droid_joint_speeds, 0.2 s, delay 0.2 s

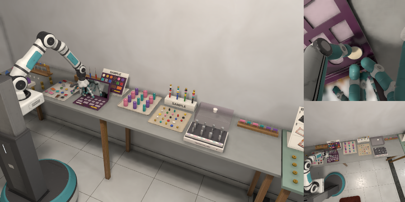R joints 12 46 101 2 30 -22, 600 -108 38, 5 1 -100, 99 14 6, 23, tips 0 -20 145, 104 -34 137, 11 16 146, -11 16 146, -104 -34 137. Torso joints 721. Base. Camera -910 -1374 1219, 78 32 -55, 40 -92 4

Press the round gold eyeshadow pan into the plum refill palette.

[-0.29, -0.19, 0.29, -0.07, -0.06, 0.43, 0.79, 0.000, 0.000, 0.000, -0.003, 0.002, 0.001, 0.000, 0.000, 0.000, 0.000, 0.000, 0.000, 0.000, 0.000, 0.000, 0.000, 0.000, 0.000, 0.00]
